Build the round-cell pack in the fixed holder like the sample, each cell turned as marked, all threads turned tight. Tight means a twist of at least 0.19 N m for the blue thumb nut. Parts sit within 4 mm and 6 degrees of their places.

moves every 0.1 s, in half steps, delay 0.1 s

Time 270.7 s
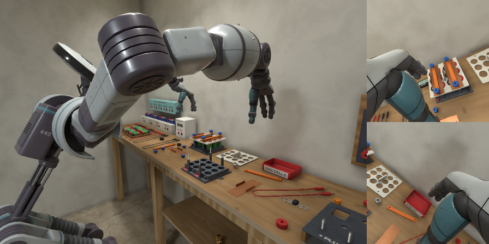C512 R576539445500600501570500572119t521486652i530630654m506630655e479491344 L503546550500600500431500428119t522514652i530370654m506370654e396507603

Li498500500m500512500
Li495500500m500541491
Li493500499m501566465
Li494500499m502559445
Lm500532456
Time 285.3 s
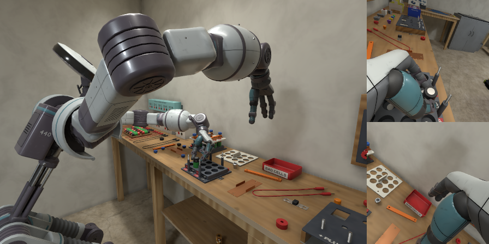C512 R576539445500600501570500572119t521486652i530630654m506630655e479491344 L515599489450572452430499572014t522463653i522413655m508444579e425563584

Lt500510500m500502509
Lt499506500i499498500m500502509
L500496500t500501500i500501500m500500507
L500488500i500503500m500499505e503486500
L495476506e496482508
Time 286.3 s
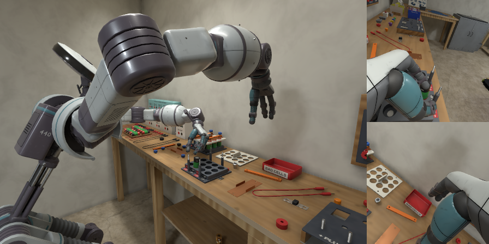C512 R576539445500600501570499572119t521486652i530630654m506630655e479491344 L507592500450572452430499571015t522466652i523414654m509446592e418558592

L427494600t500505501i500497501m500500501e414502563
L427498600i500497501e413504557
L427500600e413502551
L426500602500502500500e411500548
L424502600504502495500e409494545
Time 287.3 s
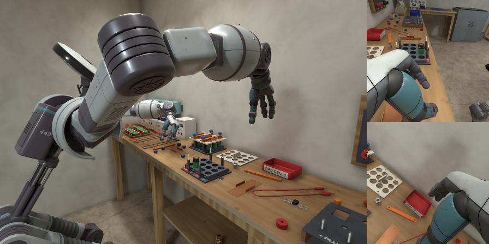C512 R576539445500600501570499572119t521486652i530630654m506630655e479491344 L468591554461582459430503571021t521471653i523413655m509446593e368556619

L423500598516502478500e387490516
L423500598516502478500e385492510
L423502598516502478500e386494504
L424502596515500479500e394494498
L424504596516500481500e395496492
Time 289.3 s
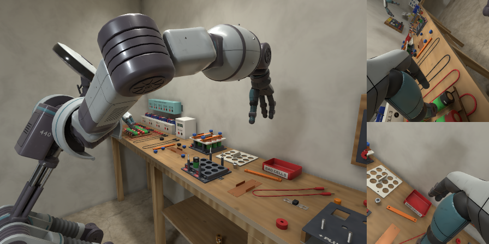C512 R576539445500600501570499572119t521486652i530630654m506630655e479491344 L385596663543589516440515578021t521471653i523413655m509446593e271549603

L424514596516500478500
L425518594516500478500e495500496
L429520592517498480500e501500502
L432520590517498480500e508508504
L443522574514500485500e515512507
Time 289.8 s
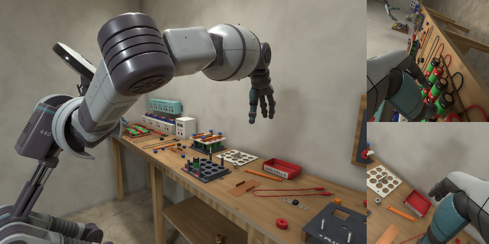C512 R576539445500600501570499572119t521486652i530630654m506630655e479491344 L366600689560575528443515581021t521471653i523413655m509446593e270550602

L462518553509500489500
L480512530505500494500
hold
L500500500503498500500
hold
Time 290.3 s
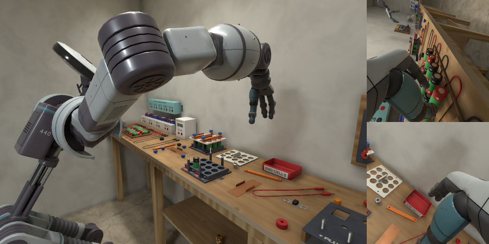C512 R576539445500600501570500572119t521486652i530630654m506630655e479490344 L361602697564570531444515581021t521471653i523413655m509446593e273552604

hold
L500508500
L500516500
L499524498
L497528500
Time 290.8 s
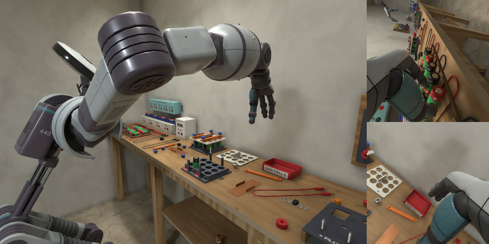C512 R576539445500600501570500572119t521486652i530630654m506630655e479490344 L360605697564570532444515581021t521471653i523413655m509446593e272552604

L497524500
L500516500t500498500i500501500
L500508500t500494500i500504500
Li499500500
hold
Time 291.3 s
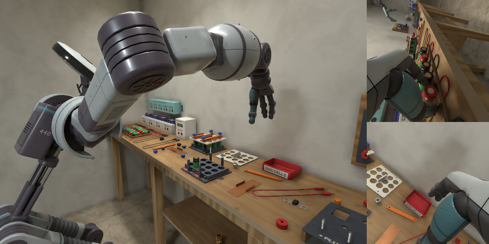C512 R576539445500600501570500572119t521486652i530630654m506630655e479490344 L360609697564570532444515581019t521469653i522413655m509446593e273554604

Lt501492498i501509498m500500499
L500502500t502480494i503522494m500500496
Lt504467489i506534489
Lt504463486i506536487m500500496
Lt504461486m500500496
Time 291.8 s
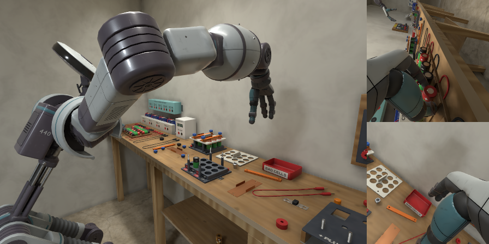C512 R576539445500600501570500572119t521486652i530630654m506630655e479490344 L360609697564570532443515581017t522468653i523415654m509446589e273554604

Lt504460485i506534488m500500496
Lt503460485m500500496
Lm500500496
Lm500500496
Lm500500496
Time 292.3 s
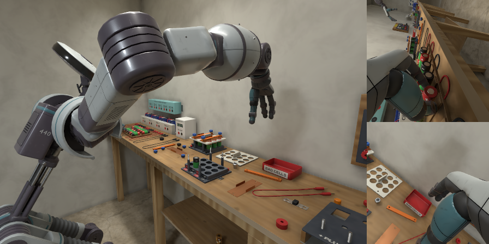C512 R576539445500600501570500572119t521486652i530630654m506630655e479490344 L360609697564570532443515581017t522468654i523416654m509445582e273554604

Lm500499497
Lm500499498
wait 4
L499496498
L502484493
L515466479t503460485i506535487
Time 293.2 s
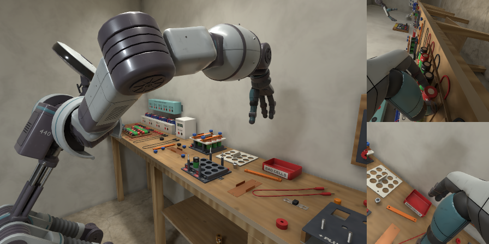C512 R576539445500600501570500572119t521486652i530630654m506630655e479490344 L360608697564570532443515581011t521463652i523419654m509444579e272553603

L528444464i506535486
L543436441t506466487
L555440423498500501500t510467487i500535485
L564452411494500502500t511466487i506535486
L567464406491498504500
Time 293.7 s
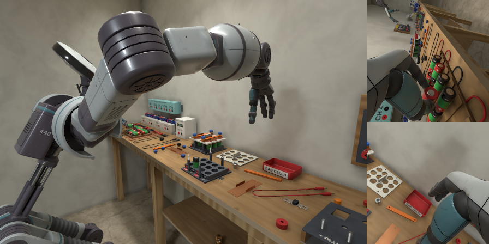C512 R576539445500600501570500572119t521486652i530630654m506630655e479490344 L371594682563571532443514581011t520463652i523419654m509444579e263547598

L572472405483494507500
L573474404480492510500
L575476403478490511500
L577478402478490511500
L577480402477492512500
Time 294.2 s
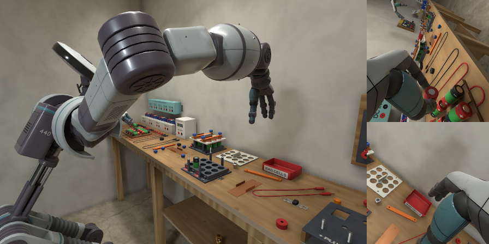C512 R576539445500600501570500572119t521486652i530630654m506630655e479490344 L388588659554580526436520574011t523463653i523419654m509444579e261545596

L577484402477492512500t503465486i506534486
L575484403477490512500e527508523
L575486403479490513500e534504527
L575484403479492513500t507466487i500535485
L575486403477492512500
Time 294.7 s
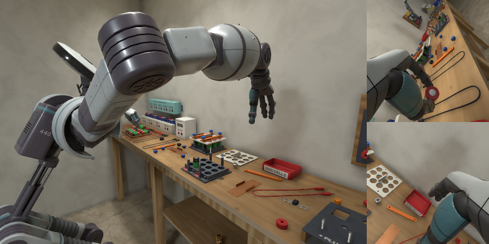C512 R576539445500600501570500572119t521486652i530630654m506630655e479491344 L410584629540591512426525562009t517461652i532420655m509444579e270547602

L575490406477490512500t512466487i501535485
L576490404478490511500i506534486
L575490403478490511500e566506536
L575490403478490514500
L575492403478490514500i497535484
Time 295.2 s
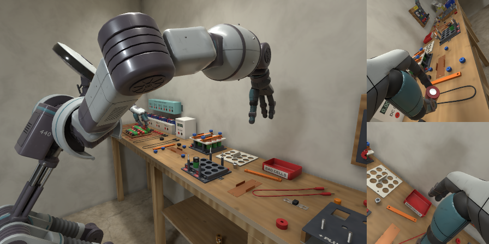C512 R576539445500600501570500572119t521486652i530630654m506630655e479491344 L428582605530595497418527551010t523463653i533419655m509444579e282550610

L575494403478490514500
L575494406478490511500t511466487i497536484e582504531
L573494404478490511500t511465486i505535486e590498528
L575494403479490513500e594498527
L575496403479490513500t504465486i506533487e599500524
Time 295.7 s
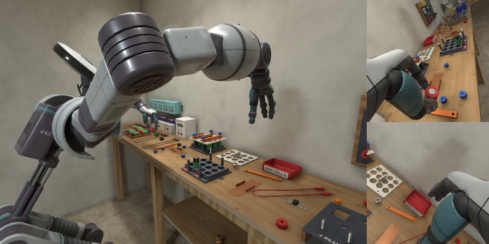C512 R576539445500600501570500572119t521486652i530630654m506630655e479490344 L448580579518596480411525537011t526463653i523419654m509444579e306551619

L575496403478488514500e603500519
L573496404477488512500t500465486i506534486e605498512
L573496404478490511500e605498508
L575498406479490513500e608500502
L576498404479490513500i499536484e614502496
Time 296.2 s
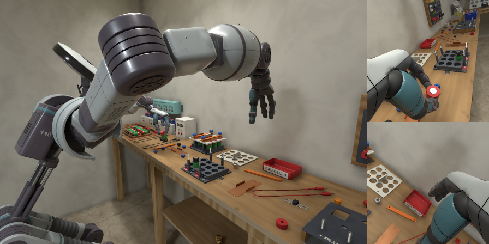C512 R576539445500600501570500572119t521486652i530630654m506630655e479491344 L467580552509592462405519524011t526463653i530419655m509444579e335550624

L575500403479488513500e610502491
L573500404478488511500t509466486i498536484e610502484
L575498406478488511500e605502480
L575500406478490514500t510466487i502535485e605508475
L575500406479490513500e608508468
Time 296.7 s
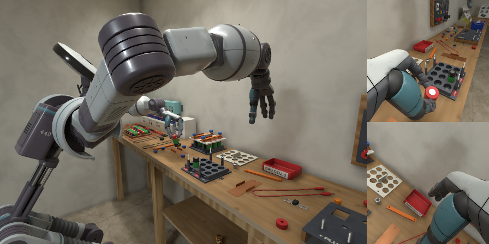C512 R576539445500600501570500572119t521486652i530630654m506630655e479490344 L487579525502584446401510512010t522463653i526419655m509444579e366551620

L571502408479488513500e598508465
L565502416480488510500t504465486i506534486e587508463
L548500437485492506500
L530502460491494504500
L517498483t503465486i499536484
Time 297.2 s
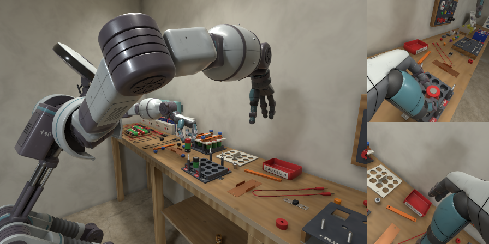C512 R576539445500600501570500572119t521486652i530630654m506630655e479491344 L505579501498573432400499503011t527463653i531419655m509444579e391553611

hold
Lt509466487
Lt508465486i506534486
hold
Lt502465486
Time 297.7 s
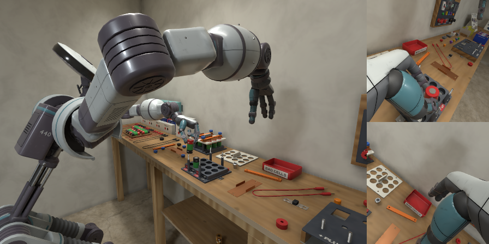C512 R576539445500600501570500572119t521486652i530630654m506630655e479491344 L507579499498572430400499501011t528463653i523419654m509444579e394553610

L500502503
L500510503502500496500
L498520501506500491500
L498532501509500489500t500465486
L500542503509500489500
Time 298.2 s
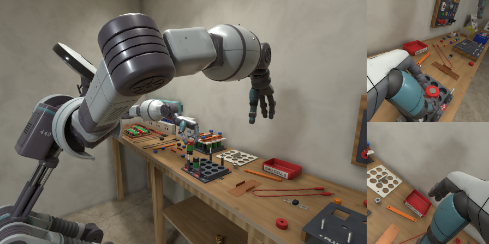C512 R576539445500600501570500572119t521486652i530630654m506630655e479491344 L507581499501573432400502501011t528463653i523419654m509444579e393554610

L500548500506500491500e493522500
L500544500504500495500
L500532500
L498520501
Lt500466487i506535486
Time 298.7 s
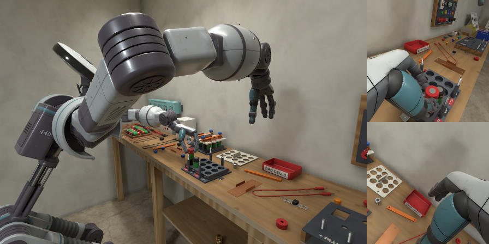C512 R576539445500600501570500572119t521486652i530630654m506630655e479491344 L507593499506576436400509502011t527463653i523419654m509444579e391560610

L500500500
hold
Li501536484
hold
Lt510467487
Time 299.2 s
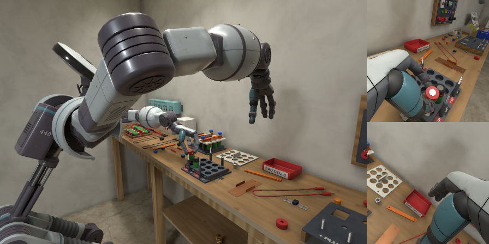C512 R576539445500600501570500572119t521486652i530630654m506630655e479491344 L507593499506576436400509502009t519462652i530419655m509444579e391561610

L497500500
L494502499
L494506499
L497514500t510466487
L503520500501502502500
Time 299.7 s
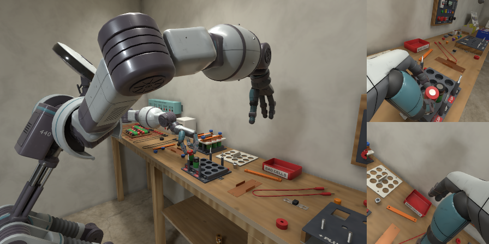C512 R576539445500600501570500572119t521486652i530630654m506630655e479491344 L506594499506576436400509502010t520462652i528419655m509444579e391561610

L506522501502502506500
L506524501504500509500
L506528501504500509500
L507530500t502465486i501534486
L506528501502498506500
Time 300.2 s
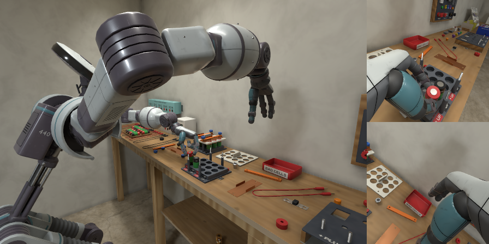C512 R575538445500600501570499572119t521486652i530630654m506630655e479491344 L507596499503577437400506503011t524464653i528420654m509444579e393561609

hold
hold
hold
L506522501e506496498
L506514501
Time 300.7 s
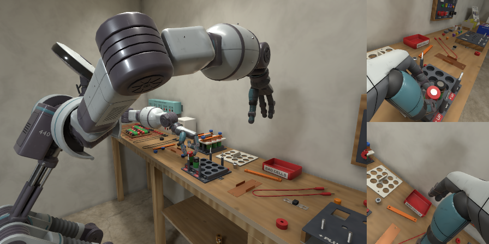C512 R575538445500600501570499572119t521486652i530630654m506630655e479491344 L507596499502577437400504503011t524464653i526421654m509444579e393560609

L506502501
L503490500
L501486502
L500484500
L500488500
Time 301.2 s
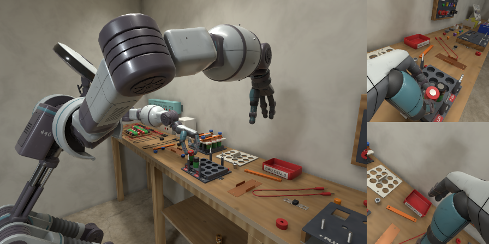C512 R576539445500600501570500572119t521486652i530630654m506630655e479491344 L507593499501578437400503502010t521463653i525420654m509444579e394558609

hold
hold
hold
L500500500500500503500
L500498500499500506500
